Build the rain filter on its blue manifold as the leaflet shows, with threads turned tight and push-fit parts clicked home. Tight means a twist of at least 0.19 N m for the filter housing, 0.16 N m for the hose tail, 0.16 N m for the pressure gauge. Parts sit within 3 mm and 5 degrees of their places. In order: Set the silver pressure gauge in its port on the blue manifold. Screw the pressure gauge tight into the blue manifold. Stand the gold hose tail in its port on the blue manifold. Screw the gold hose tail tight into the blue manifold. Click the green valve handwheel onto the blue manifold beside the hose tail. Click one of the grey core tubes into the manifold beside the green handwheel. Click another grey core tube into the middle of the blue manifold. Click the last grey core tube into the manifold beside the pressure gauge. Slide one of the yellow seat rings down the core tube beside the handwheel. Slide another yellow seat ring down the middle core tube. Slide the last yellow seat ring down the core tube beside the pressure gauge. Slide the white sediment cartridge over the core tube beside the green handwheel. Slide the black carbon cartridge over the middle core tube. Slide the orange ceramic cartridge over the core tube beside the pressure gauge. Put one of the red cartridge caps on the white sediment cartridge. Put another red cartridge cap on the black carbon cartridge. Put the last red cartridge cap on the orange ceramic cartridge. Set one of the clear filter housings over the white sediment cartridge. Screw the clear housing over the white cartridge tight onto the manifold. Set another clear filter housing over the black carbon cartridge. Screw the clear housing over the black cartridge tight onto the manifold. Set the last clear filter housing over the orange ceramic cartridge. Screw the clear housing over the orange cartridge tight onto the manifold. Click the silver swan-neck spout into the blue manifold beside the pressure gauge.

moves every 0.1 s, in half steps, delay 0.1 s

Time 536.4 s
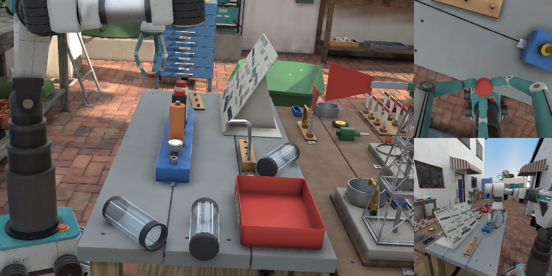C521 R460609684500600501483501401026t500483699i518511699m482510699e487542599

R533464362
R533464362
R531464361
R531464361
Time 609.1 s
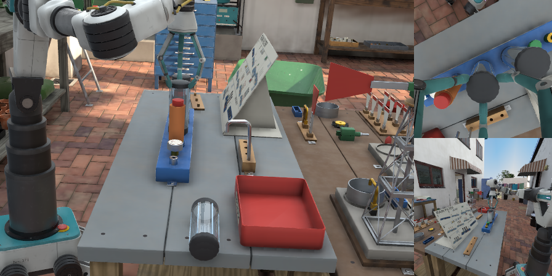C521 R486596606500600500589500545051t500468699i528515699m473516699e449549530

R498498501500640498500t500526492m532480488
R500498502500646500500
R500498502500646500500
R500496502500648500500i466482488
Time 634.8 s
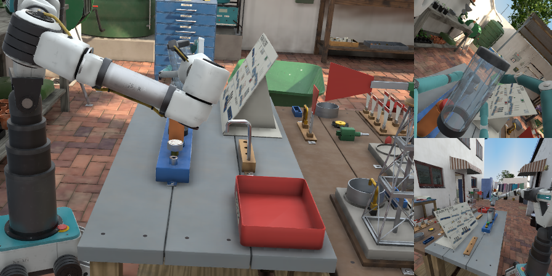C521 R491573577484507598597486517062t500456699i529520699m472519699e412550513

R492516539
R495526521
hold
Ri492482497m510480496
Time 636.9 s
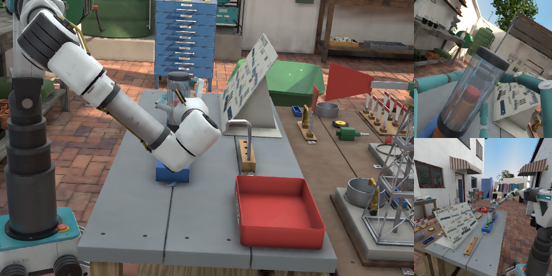C521 R489602582484501599599498516063t500455699i530519699m472518699e423553516

R498544501
R498524501
hold
hold
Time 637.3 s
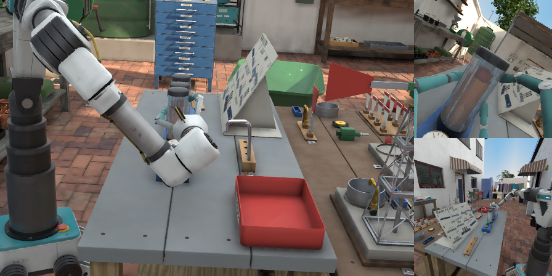C521 R489609582484501599599498516062t500455699i529519699m473518699e426554517

hold
Rt500521497i492490498m508490498
Rt500507499i498496499m502495499
Rt500499500i501500500m499500500
Ri501500500m498500500
Rt500499500i501500500m497500500
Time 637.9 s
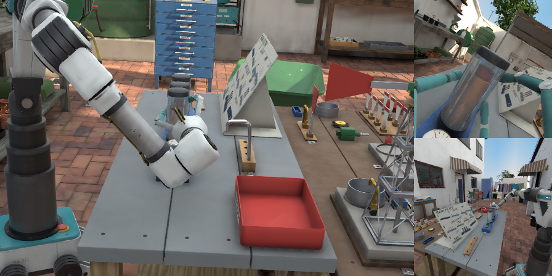C521 R489610582484501599599498516065t500453699i531520699m473519699e426554517

Rt500499500i502501500m496501500
Rt500495500i507503500m492503500
Rt500488500i515507500m481509500
Rt500488500i515507500m482509500
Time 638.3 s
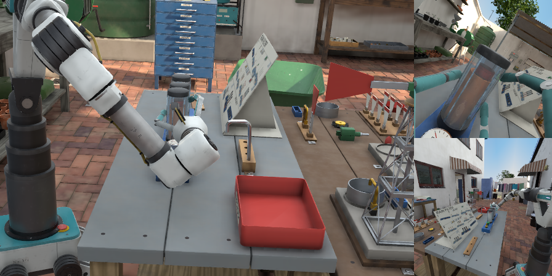C521 R489610582484501599599498516074t500449699i535522699m467521699e426554517

Rt500494500m488506500
Rt500501500i504502500
Rt500504501m499500501
R496492501
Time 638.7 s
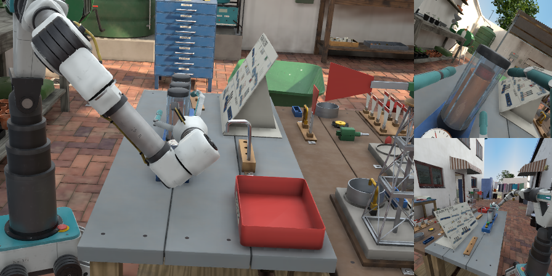C521 R489610582484501599599498516100t500441699i548528699m452528699e426554517

R496474501t500502500
R496450501
R498416501
R498388501e451488481
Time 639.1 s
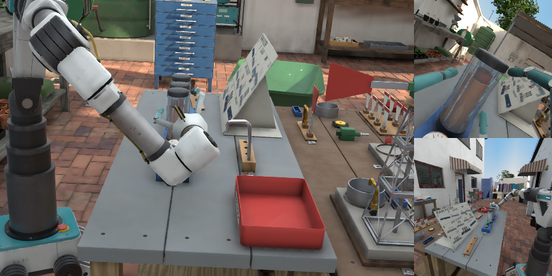C521 R489606582484501599599498516099t500444699i548528699m452528700e423553516

R495376503
R496378501
R494404500501500496500
R494432500499500487500
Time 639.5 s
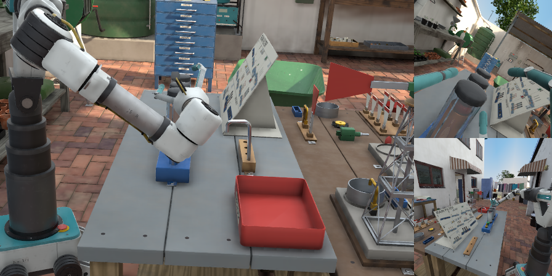C521 R489588582484502599599498516099t500444699i548528699m452528700e415551513

R496456501492498465500
R495468503486496441500
R495474503481492421500
R495478503480488410500e483508496
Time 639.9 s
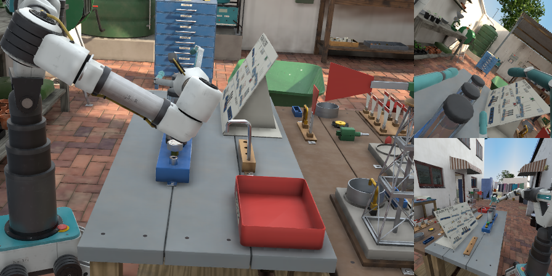C521 R489581583484509598596479517099t500444699i548528699m452528700e411550512

R495480503478482408500e486512497
R495482503478478410500e490514498
R495484503477474412500
R495484503477470412500
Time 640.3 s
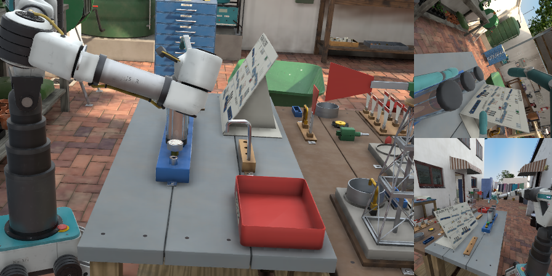C521 R488580582485529595573439530099t500444699i548528699m452528700e408552512

R495482505477466414500
R495482505476462416500
R495484505476458417500
R495484505475452419500e517506504
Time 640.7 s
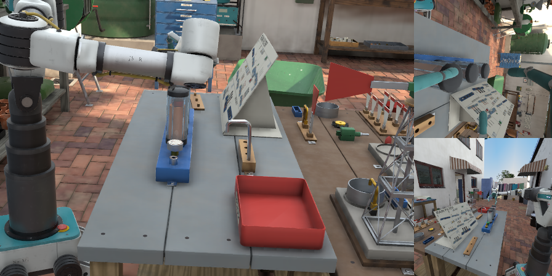C521 R488579582486547587531419549099t500444699i548528699m452528700e408552512

R494486507475448421500e518508502
R494488507474446425500e523508506
R494486507475444428500
R492488506474440432500
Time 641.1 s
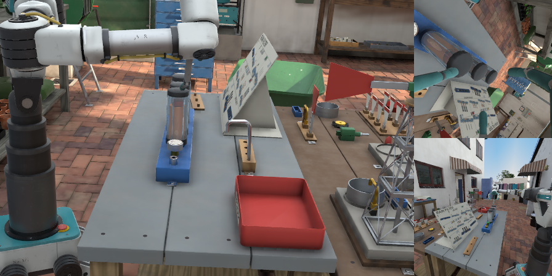C521 R488578582488564575480424562099t500444699i548528699m452528700e411553512

R494490507474436433500
R494490509473434437500
R494492507472430441500
R494492509471428443500
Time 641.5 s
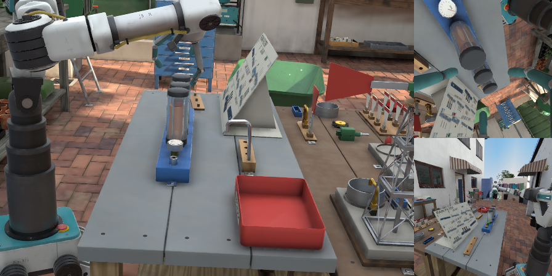C521 R487578582490579561436448556099t500444699i548528699m452528700e415552513

R494494509470424447500
R494494509471422451500
R494496509470420455500
R494496509469418459500
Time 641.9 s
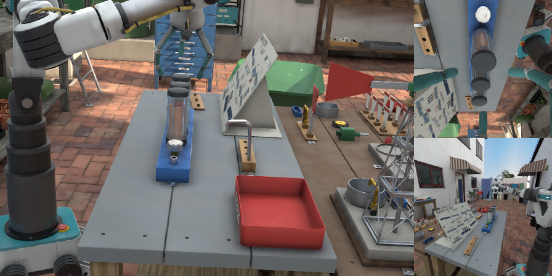C521 R487578582493590544407478529099t500444699i548528699m452528700e420551515

R494498509468418465500
R494498509467416469500
R494500509468414473500
R494502509469416478500
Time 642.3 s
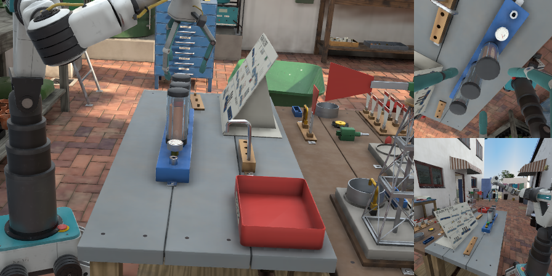C521 R486579582496597525401499486099t500444699i548528699m452528700e427549517

R494502507473432483500
R497500505480450489500
R497500503485466494500
R497500503488474497500
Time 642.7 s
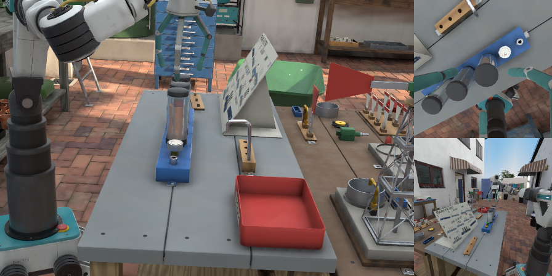C521 R486580582498600510413503451099t500444699i548528699m452528700e432548520

R495500503490476498500
R495500505491476496500
R495500503491476496500
R495506503492480498500
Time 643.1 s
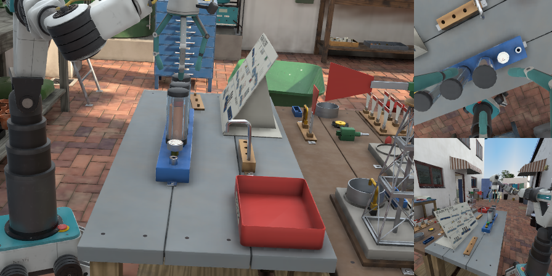C521 R486580582499600504420502439099t500444699i548528699m452528700e434547520

R495516503494484499500
R495538503496490499500
R495562503
R494572500
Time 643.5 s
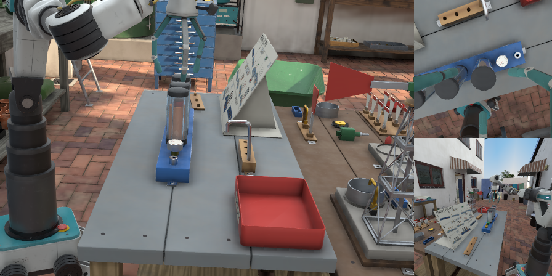C521 R486584582500600500426500433099t500444699i548528699m452528700e433548520

R496568501500498500500
R496548501
hold
hold
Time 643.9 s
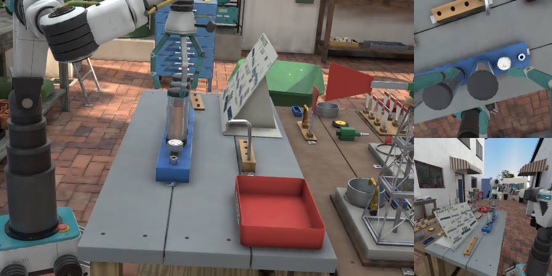C521 R486594582500600500427500432099t500444699i548528699m452528700e430549519

hold
hold
R498498501t500502500i498499500m501499499
Rt500508500i493496500m506496499
Rt500512500i489493500m510494500
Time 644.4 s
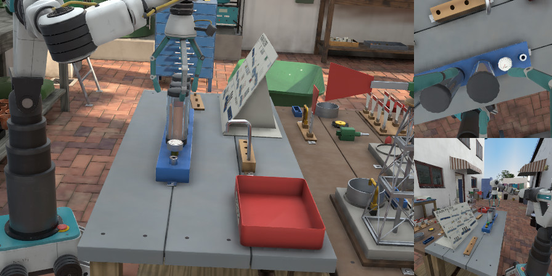C521 R486595582500600500427500432094t500447699i546527699m454527699e430549518

Rt500512500i489494500m511494500
Rt500512500i490494500m510494500
Rt500512500i490494500m510494500
Rt500512500i490494500m510494500
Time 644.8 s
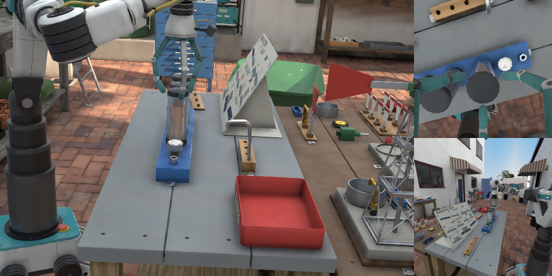C521 R486595582500600500427500432063t500463699i533519699m466519699e430549518

Rt500501500i499499500m501499500
Rt500508498i490494498m510494498
Rt500519495i477486493m523487493
R496498501500504500500t500530491i465480487m535480487
R498498501500536500500t500528492m534481488
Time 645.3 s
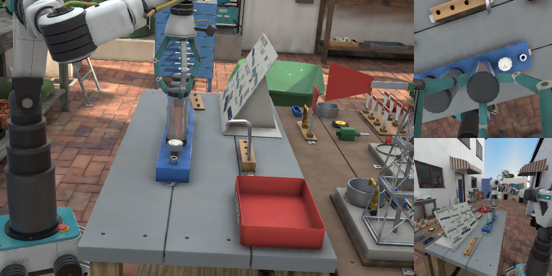C521 R486595582500600500427500432051t500468699i527516699m472516699e430549518

R496498501500580500500
R496498501498616500500m532480488
R496498501498636500500
R498498501500644500500
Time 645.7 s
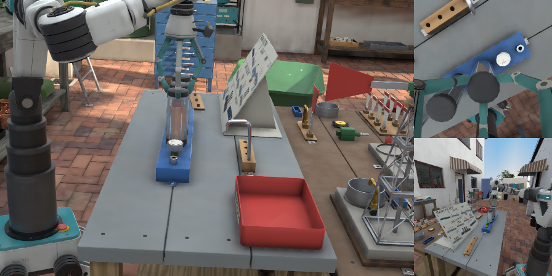C521 R486595582500600500406500467050t500469698i527515699m473517699e430548518

R498498501500646500500
R498498501500648500500
R498498501500648500500
R497498503500648500500
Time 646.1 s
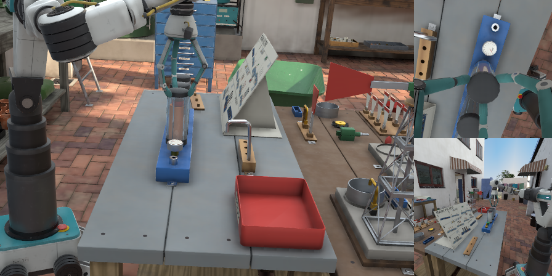C521 R486595582500600500410500544050t500469698i527515699m473517699e429548518

R497498503500646500500i465482487m532479488
R497498503500646500500
R497498503500646500500
R498498501500648500500
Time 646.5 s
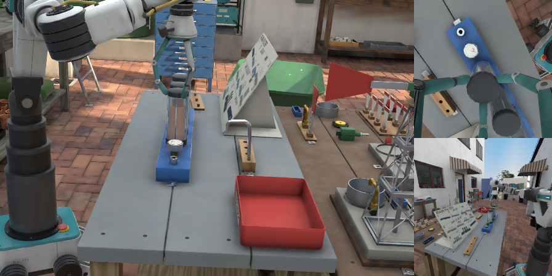C521 R486595582500600500469500595050t500469698i527515699m473516699e429548518

R498498501500644500500
R498498501500612500500
R500498502500568500500
hold
